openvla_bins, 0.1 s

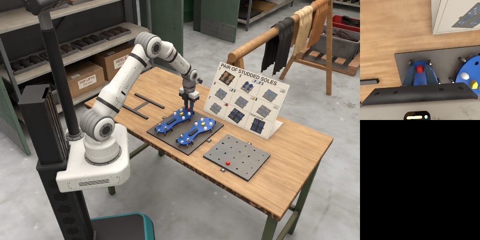R 51 -67 1759, 0 80 60, 76 39 -52, 26. Base. Camera 1022, 0 -80 -59

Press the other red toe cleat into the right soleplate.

128 126 126 128 128 128 77 128 128 128
